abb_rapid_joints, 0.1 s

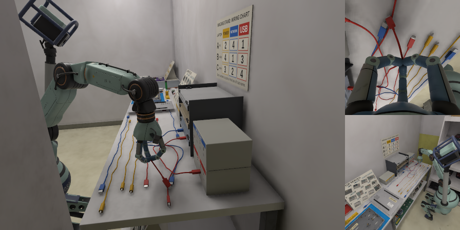R joints 36 29 62 8 78 155, 502 -325 80, 0 0 -100, -98 20 1, 1, tips 0 -7 133, 8 5 133, -8 6 134. Torso joints 48. Base. Camera 536 -974 448, 8 95 -31, 99 -10 -6
MoveAbsJ [35.7,28.6,62.5,8.1,78.1,154.8], vmax, fine, tool0;
g_MoveTo 1.5;
Set_thumb [0.0,-7.4,133.2];
Set_index [7.9,4.6,133.4];
Set_middle [-7.9,5.5,133.6];
Set_torso [47.9];
Set_base [0.0,0.0,0.0];

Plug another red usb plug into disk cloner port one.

MoveAbsJ [36.2,28.5,60.1,8.0,80.1,158.6], vmax, fine, tool0;
g_MoveTo 0.0;
Set_thumb [0.0,-2.3,129.9];
Set_index [1.0,0.3,128.0];
Set_middle [-0.5,0.8,128.1];
